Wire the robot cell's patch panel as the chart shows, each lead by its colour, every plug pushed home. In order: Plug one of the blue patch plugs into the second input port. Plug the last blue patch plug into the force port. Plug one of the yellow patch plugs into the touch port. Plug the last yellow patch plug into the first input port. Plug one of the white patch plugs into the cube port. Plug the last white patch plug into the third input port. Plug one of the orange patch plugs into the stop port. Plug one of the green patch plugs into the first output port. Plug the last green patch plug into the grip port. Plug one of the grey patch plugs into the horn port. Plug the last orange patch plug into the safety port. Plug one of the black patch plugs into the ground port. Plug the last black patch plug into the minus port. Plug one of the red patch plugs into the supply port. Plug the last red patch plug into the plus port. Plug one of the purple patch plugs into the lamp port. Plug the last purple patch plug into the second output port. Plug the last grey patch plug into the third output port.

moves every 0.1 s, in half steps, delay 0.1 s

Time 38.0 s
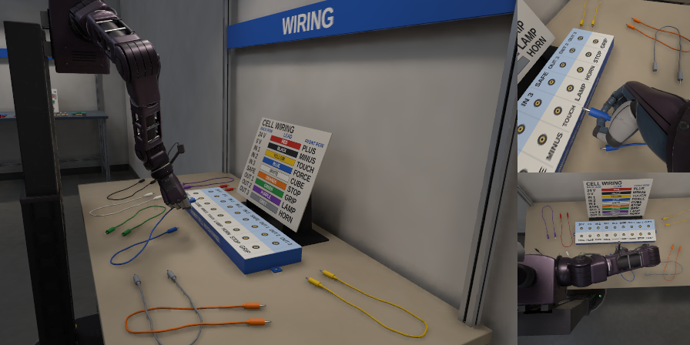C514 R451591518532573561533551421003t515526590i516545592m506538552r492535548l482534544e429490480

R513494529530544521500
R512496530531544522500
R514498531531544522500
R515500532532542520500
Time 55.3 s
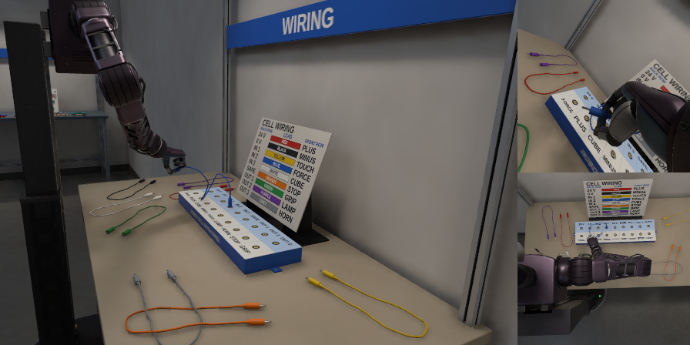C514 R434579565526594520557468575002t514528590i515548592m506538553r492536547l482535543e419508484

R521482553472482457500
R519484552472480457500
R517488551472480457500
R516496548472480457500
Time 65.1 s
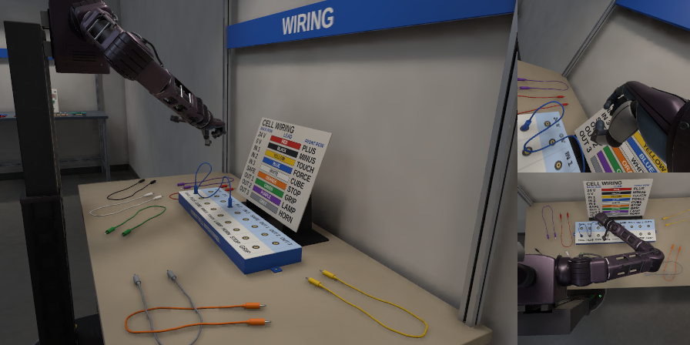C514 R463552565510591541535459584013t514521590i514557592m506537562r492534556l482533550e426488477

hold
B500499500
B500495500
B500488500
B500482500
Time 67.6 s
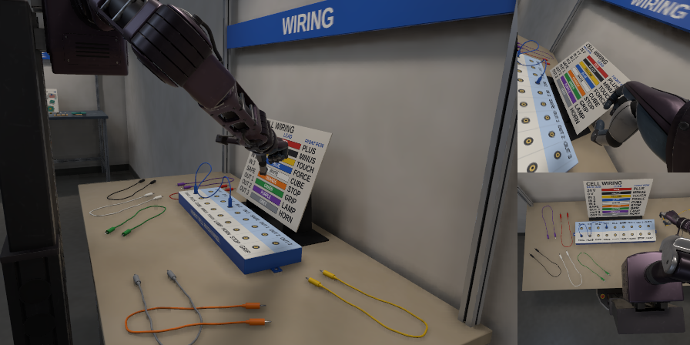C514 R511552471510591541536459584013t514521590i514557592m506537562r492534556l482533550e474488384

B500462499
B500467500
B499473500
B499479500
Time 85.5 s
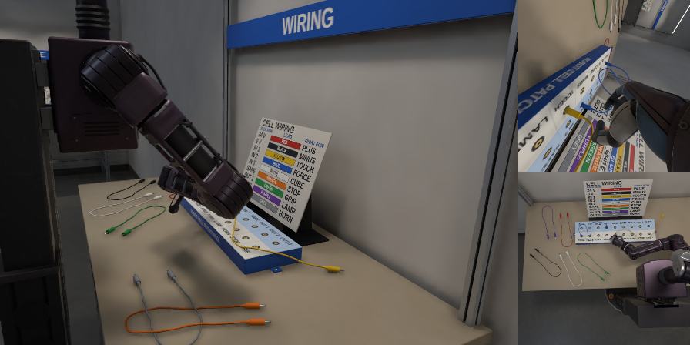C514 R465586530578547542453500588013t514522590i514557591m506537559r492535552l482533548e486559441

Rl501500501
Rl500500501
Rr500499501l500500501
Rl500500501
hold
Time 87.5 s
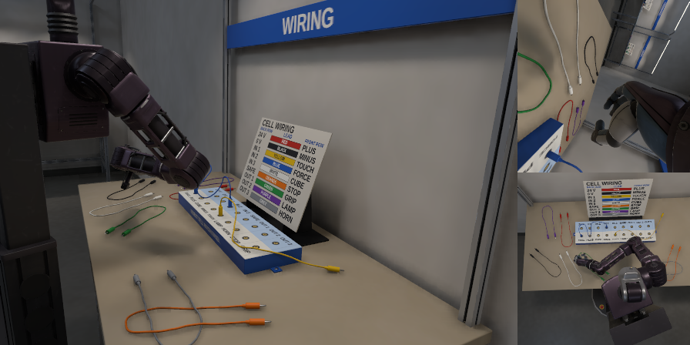C514 R406584572559547565426501567013t514522591i514557591m506536562r492534556l482533550e457559494

hold
hold
hold
R515490483504484500500
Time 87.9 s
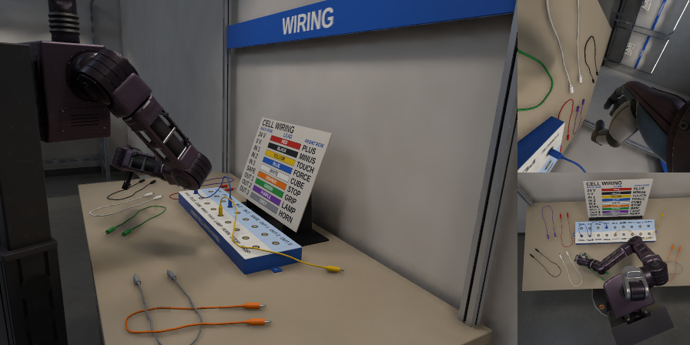C514 R407584571559547566426500567013t514522591i514557591m506536562r492534556l482533550e457559494

R536478460509468500500
R554470440509454500500
R561470434510448498500
R562474433507446495500
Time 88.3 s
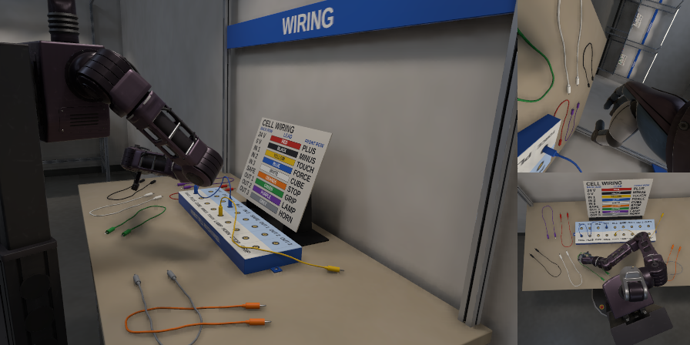C514 R414580564544543579413498550013t514522591i514557591m506536562r492534556l482533550e474550482

R562482433505448494500e584408403
R563488431503450490500
R567492433500452487500
R569496432498454481500
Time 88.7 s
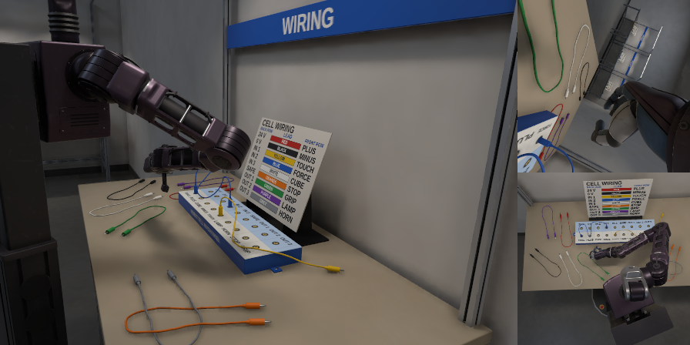C514 R425577551518539590402501519013t514522591i514557591m506536562r492534556l482533550e487533464

R570502430497454479500
R573506429497454474500
R574508427494454471500
R577510426493456465500
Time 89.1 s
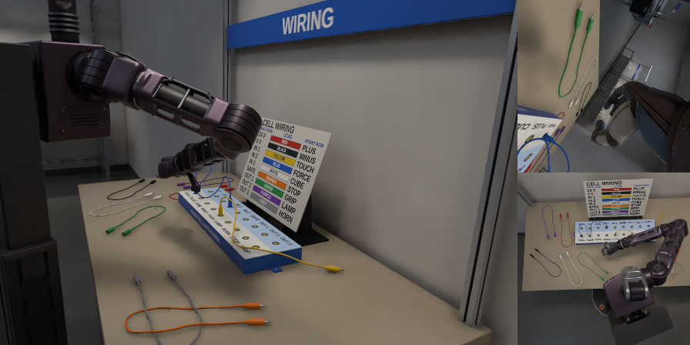C514 R438577538496539592402516489013t514522591i514557591m506536562r492534556l482533550e491520449

R578510427492456462500
R577510429490458457500
R577508429489460454500
R577506429488464452500
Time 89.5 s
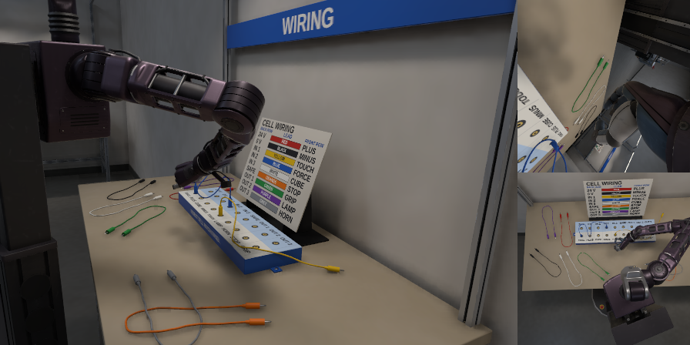C514 R452579524482546587415538462013t514522591i514557591m506536562r492534556l482533550e491510442

R577504429489468450500
R577500429490472448500
R580500428491476446500e473488438
R584498425488478447500
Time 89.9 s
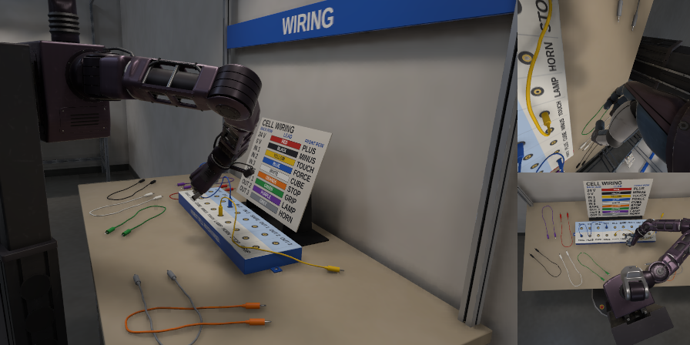C514 R467580510481557580441558445013t514522591i514557591m506536562r492534556l482533550e488504431

R586500424488482447500
R593498423486486451500
R598502423483488454500
R602504423478490458500
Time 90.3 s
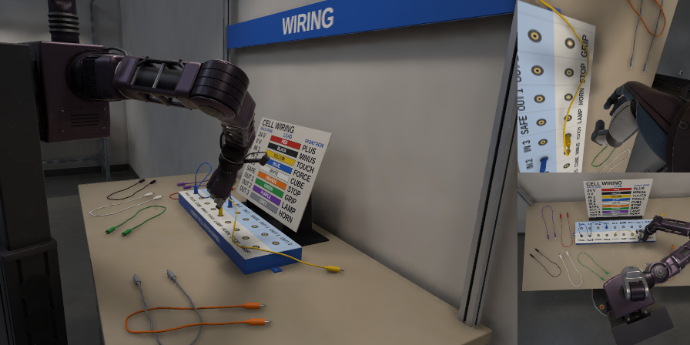C514 R484580495492567574468569435013t514522591i514557591m506536562r492534556l482533550e482504420

R603506426472490462500
R603508431467492464500
R603512437461492465500
R602520443458492464500
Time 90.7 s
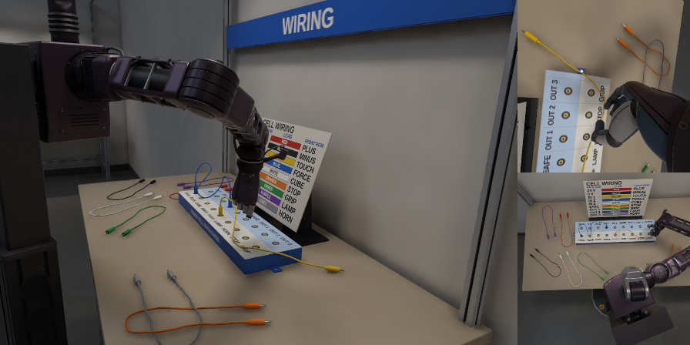C514 R504582481506579561489561422013t514522591i514557591m506536562r492534556l482533550e481504418

R599526448456492463500
R592534458454494462500e536504558
R589542468452498461500
R582552483454500462500
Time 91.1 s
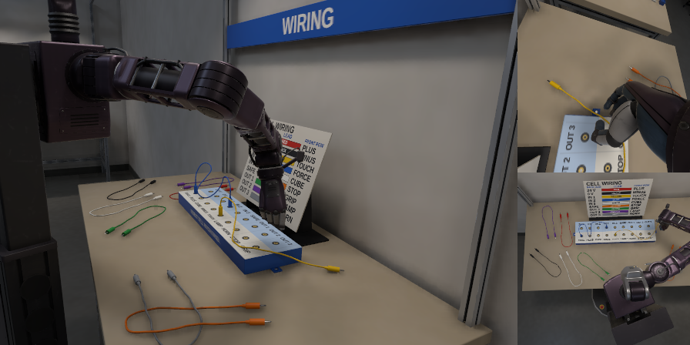C514 R523587470523590538505538407013t514522591i514557591m506536562r492534556l482533550e486504428

R573562496456504463500
R560564509463506466500
R545562518468508471500
R529552523477508480500
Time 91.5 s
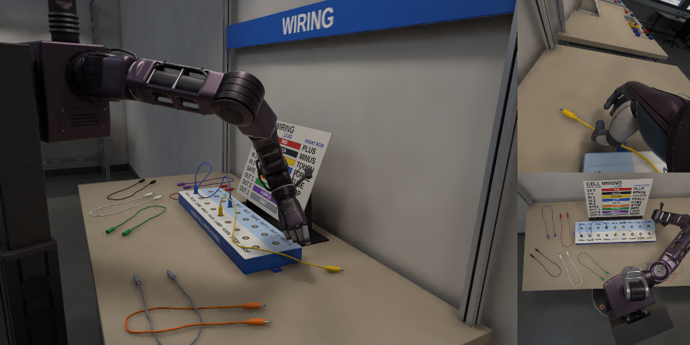C514 R537599469543589513507511401013t514522591i514557591m506536562r492534556l482533550e493513449

R517544524483508485500
R507526517491506491500
R503512508
hold
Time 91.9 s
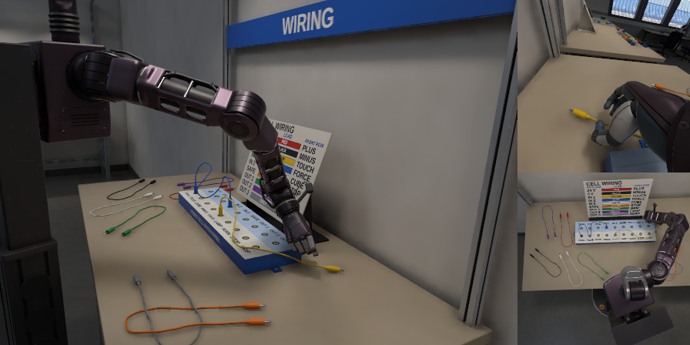C514 R541606472551586502503500400013t514522591i514557591m506536562r492534556l482533550e492519459

R498498499
hold
hold
hold
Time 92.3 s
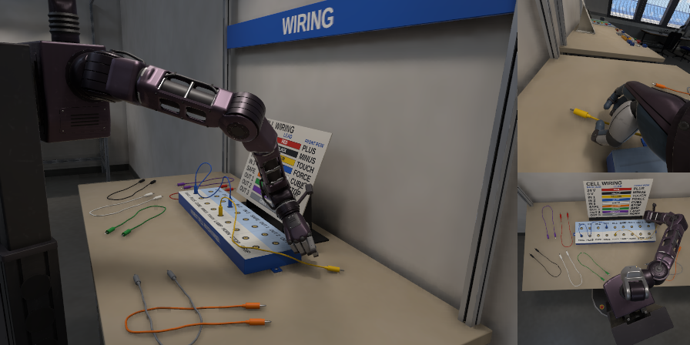C514 R541606472551586502503500400013t514522591i514557591m506536562r492534556l482533550e492519459

R516514495498502499500
R535528488498506499500
R545540486500506500500
R544540488501506498500
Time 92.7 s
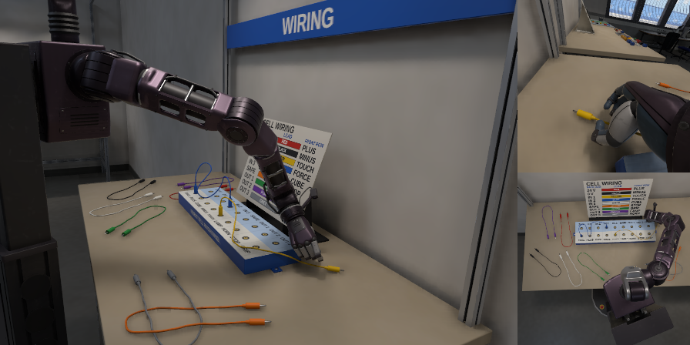C514 R546611470551586500500499400013t514522591i514557591m506536562r492534556l482533550e491525464

R531536491
R519532494
R508526497
R504522500
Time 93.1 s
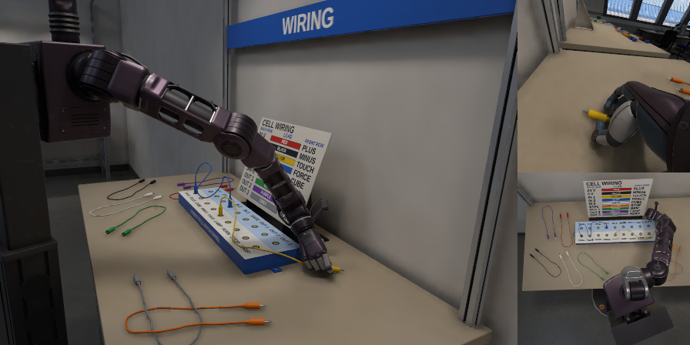C514 R551617469552585499499500400013t514522591i514557591m506536562r492534556l482533550e487534470

R502512501
hold
Ri500500501
hold
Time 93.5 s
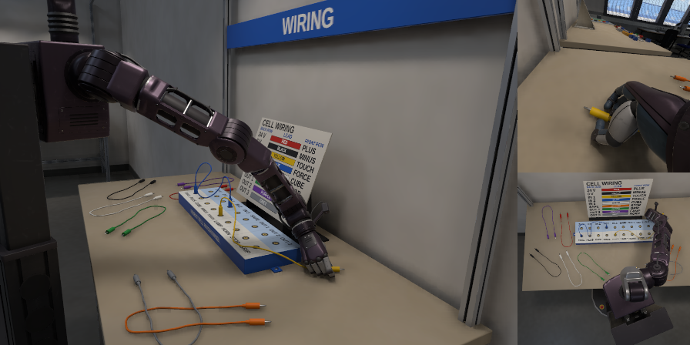C514 R552618469552585499499500400012t515522590i514557591m506536562r492534556l482533550e486536471

hold
Rt500504501i500496501
hold
Ri500496501
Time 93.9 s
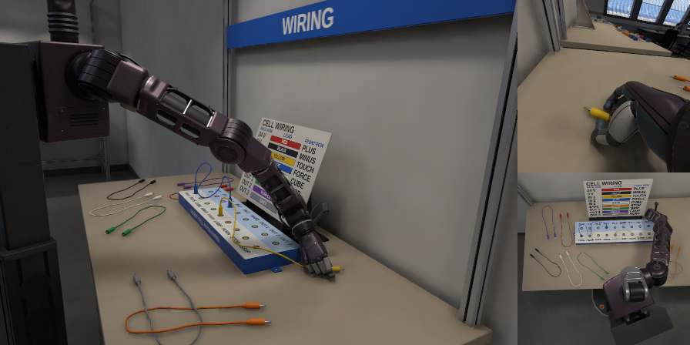C514 R552618469552585499499500400009t515524590i515554591m506536562r492534556l482533550e486536471

Rt499503500i500495500
hold
Rt499499500i500495500
Rt499497500i500496500
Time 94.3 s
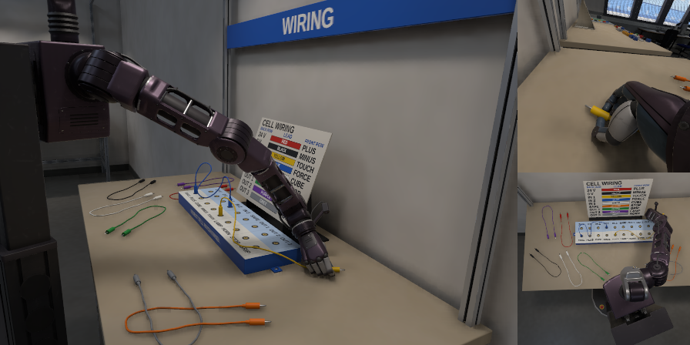C514 R552618469552585499499500400005t515526590i515550591m506536562r492534556l482533550e486536471

Ri500496501
R497494501t500504499i501496499r500500499
R496482503t501512496i502491495m500500498r500500498l500500498
R499462502t502520491i504485489m500500497
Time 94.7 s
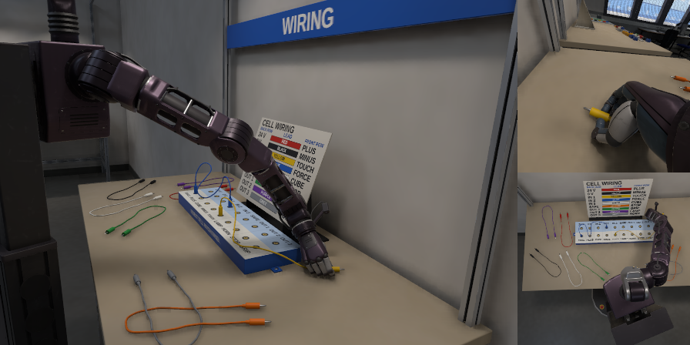C514 R552617469552585499499500400003t515526590i516547591m506536562r492534555l482533549e487534470

R497446501t501516493i502487492r500500497l501500498
R496440498t500510496i501491495m500500497l501501498
R496446500t501509496m500500497r500500498
R497466501t501511495i502490494r500500498l500500498
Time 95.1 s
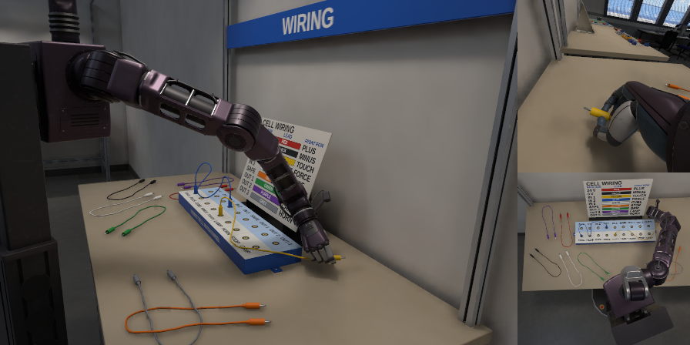C514 R552608469552585499499500400002t514527590i515547591m506536558r492534552l483534547e491524464

R497484501t501508496i502492496m500500497r500500498l500500498
Rr500500498
Rm500500497r500500498l500500498
Rr500500498
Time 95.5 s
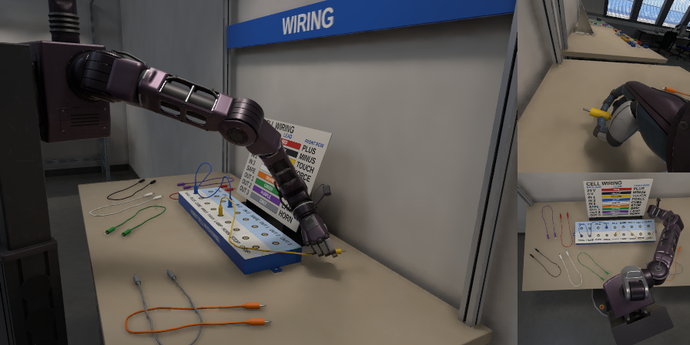C514 R552606469552585499499500400002t514527590i517547592m506536555r492534550l482534545e492523463

hold
R496496500502500501500m500501499r500501499l500501499
R483476494509502509500
R464452487521504517500
R446434487530506526500t502509496i500491495m500501500r499501499
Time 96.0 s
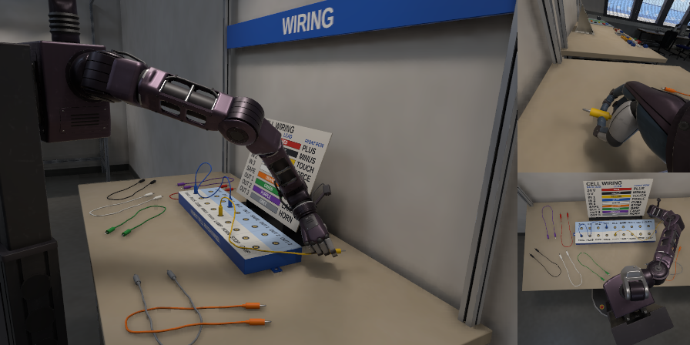C514 R550604468549587502498503400003t514527590i517547592m506537553r492535548l482535543e493518457

R437430491535506528500t502511495i500489494
R434436499538508532500t503513493i501488492
R432442507540510533500t503515492i501486491r500501499
R430452515541512534500t503517491i502485490
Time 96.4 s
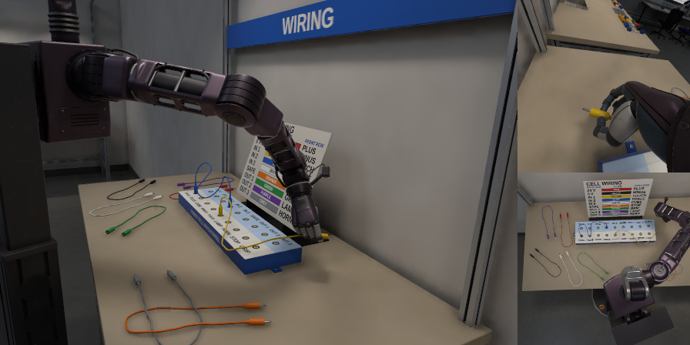C514 R538592467533592520491524403003t515527590i516547591m506538553r491535547l482535543e490507437

R431460522542512532500t503518490i504484489
R430468528542514532500
R430474534543514530500t502518490
R426480542544514528500
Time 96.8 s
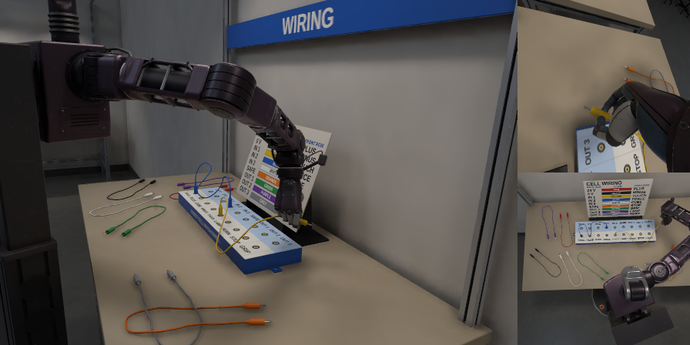C514 R525584472517589542476546414002t515528590i516547591m506538553r492536547l482535543e486504426

R423488547545514527500
R422492555544514524500
R422498559542516523500
R420500563541516520500
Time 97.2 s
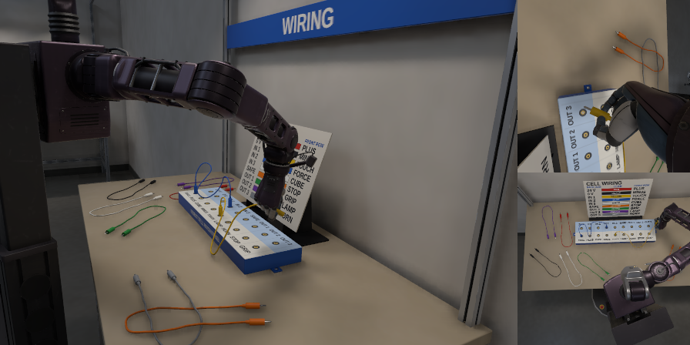C514 R511582482509576565460562432002t515528590i515547591m506538553r492536547l482535543e482504420

R416502566541516520500
R413502568540516518500
R413502568538516519500
R410498569535516519500
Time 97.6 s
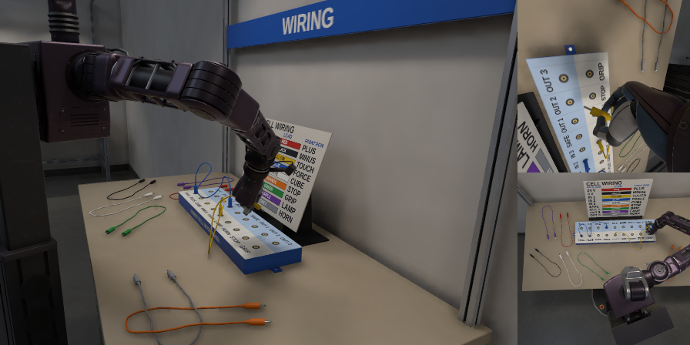C514 R496582494509558581446571455002t515528590i515547591m506538553r492536547l482535543e481505419

R408492568533516523500
R409486567531518524500
R410482565529520528500e514508520
R416480566528522529500e516508526
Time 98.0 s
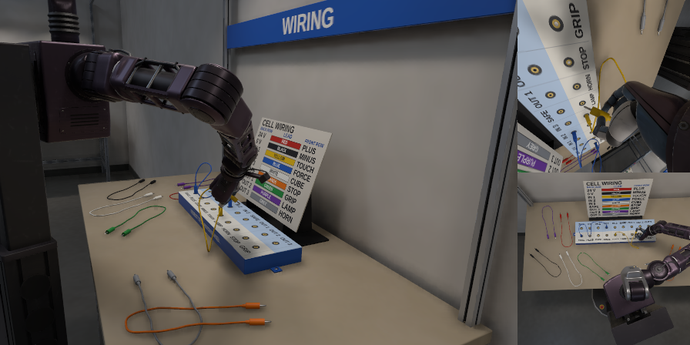C514 R479580507511542590432570476002t515528590i515547591m506538553r492536547l482535543e482507421

R423476565527524531500e518510531
R432478565527528531500
R440478567526532533500
R450480569523536529500
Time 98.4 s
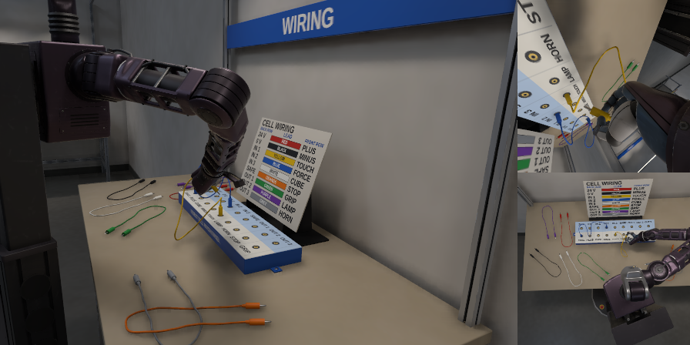C514 R466576519520529594418557500002t515528590i515547591m506538553r492536547l482535543e485510427

R459480574523538527500
R470484579520540523500
R480490582519542520500
R488494583515544519500
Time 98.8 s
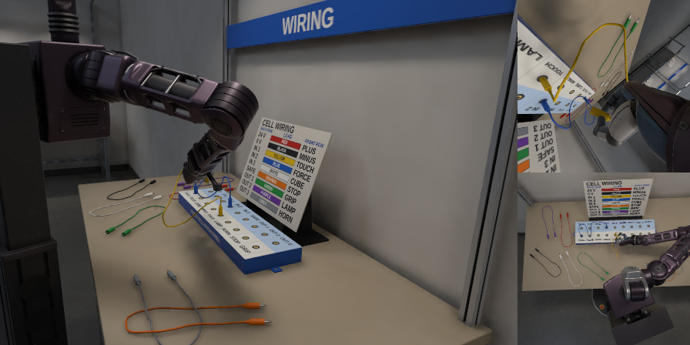C514 R460572532539521590413540528002t515528590i515547591m506538553r492536547l482535543e490517440

R494500584512546517500
R502508586509546518500e502550604
R509516585506548519500e493552604
R517524582505548522500e486550596
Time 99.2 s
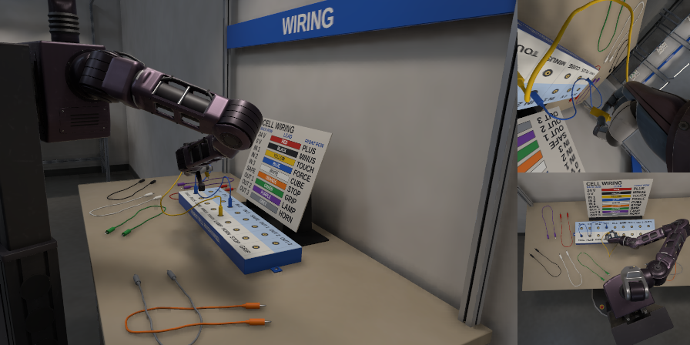C514 R461573548561520577421527555002t515528590i515547591m506538553r492536547l482535543e490526459

R523534580504546524500e479550588
R528544574504544529500e474548576
R532552567503542530500e471546564
R531556555503536530500e472540548
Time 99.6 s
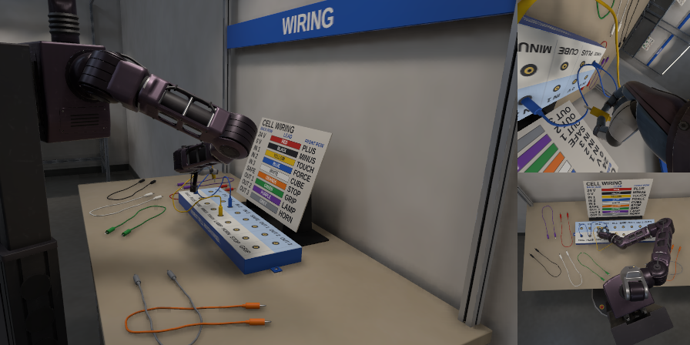C514 R466580561576530557437514577002t515528590i515547591m506538553r492536547l482535543e486535474

R530558544503528530500
R524552532502522528500
R521544521502516523500
R512528512
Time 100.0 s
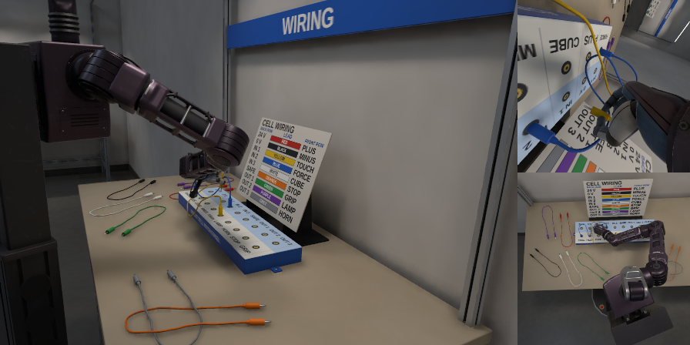C514 R472591569579544543451502587002t515528590i515547591m506538553r492536547l482535543e482541479

Rt502516491i504485489
Rt501512494i503489492m500500499l500501499
Rt501507497i502492495
hold
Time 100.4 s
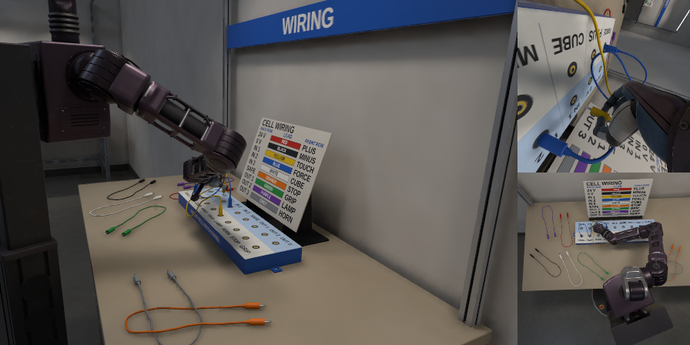C514 R473593570578547542452500588002t515528590i515547591m506538553r492536547l482535542e481542479

hold
Rt500508496
hold
hold
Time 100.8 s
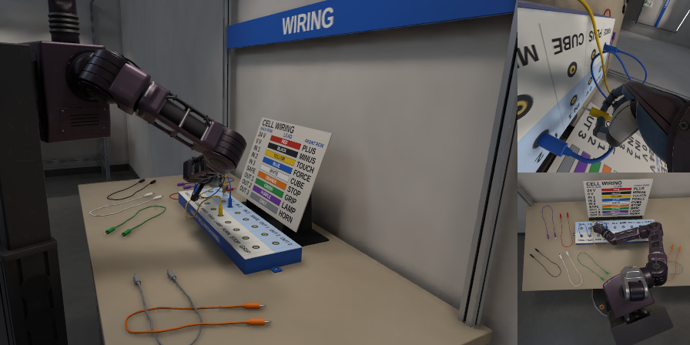C514 R473593570578547542452500588003t514527590i517547591m506538552r492536546l482536542e481542479

hold
hold
R495508502
R494518504
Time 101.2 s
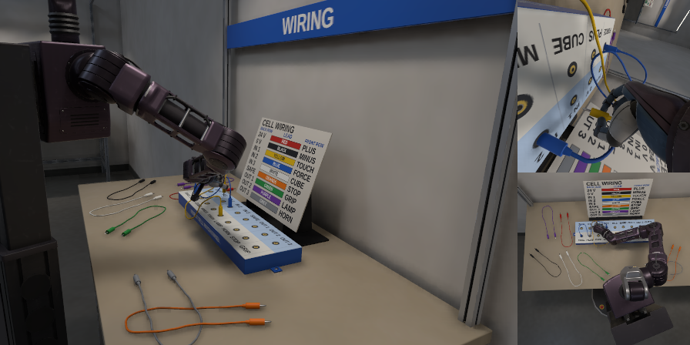C514 R474593570578547542452500588003t514527590i517547591m506538552r492536546l482536542e481542479

R491524505
R493520505t503509496l500500501
R494514504
R497510501
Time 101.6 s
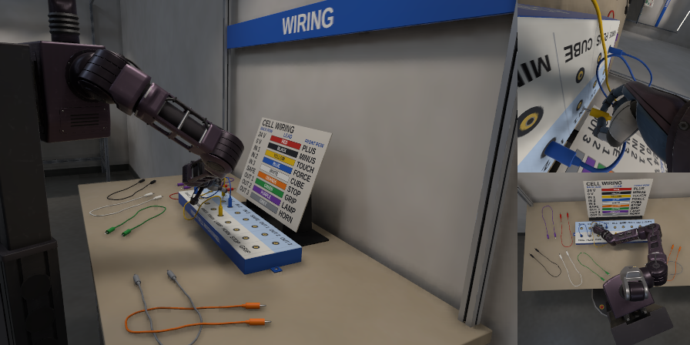C514 R473597571578547542453500588003t514527590i517547591m506538552r492536546l481536542e479545480

R497508501
R497506501
R497506501
R498506499t502511495i500491494
